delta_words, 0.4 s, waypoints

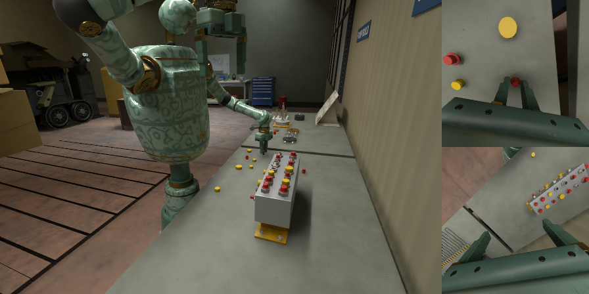R 6 12 566, 0 100 0, 73 0 68, 110. L 245 509 1299, 0 100 -2, 78 1 62, 24. Base. Camera 1395, -1 34 94, 100 4 0

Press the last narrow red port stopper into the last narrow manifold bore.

R right 0 tipaway 0 L right 0 tipaway 0 close 24 B500500500
